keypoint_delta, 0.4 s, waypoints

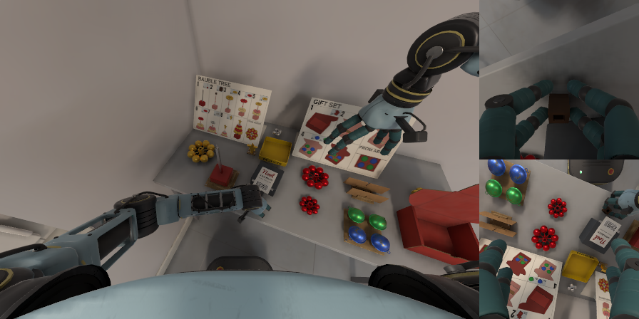R 300 313 268, 0 100 0, -100 0 0, 112, tips 19 -66 131, 19 66 131, -19 66 131, -19 -66 131. L 79 678 240, 21 95 23, -73 0 68, 14, tips 19 16 131, 19 -14 130, -19 -20 131, -19 19 132. Base. Head 0 54. Camera 700, 0 81 58, 100 0 0

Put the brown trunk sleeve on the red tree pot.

R500500500 L500486500497501503503501496t500501500i500497501m500504500r500496499 B500500500
